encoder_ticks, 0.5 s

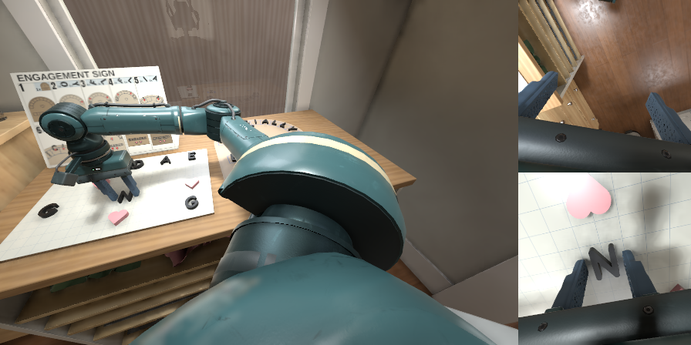R joints 83 48 -76 89 85 -99 95, 510 -275 843, -1 -1 -100, 82 57 -2, 44. L joints 154 33 -120 91 -40 101 -131, 378 175 1136, 0 0 -100, 0 100 0, 110. Torso joints 257. Base. Head -72 40. Camera 56 -81 1194, 24 -73 -64, -95 -31 0
2991,2594,1182,3057,3012,917,3129,44,3802,2428,685,3085,1598,3202,553,110,257,0,0,2048,1231,2505

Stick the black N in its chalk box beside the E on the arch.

2990,2594,1183,3056,3014,919,3127,4,3802,2428,685,3085,1598,3202,553,110,257,0,0,2048,1231,2505
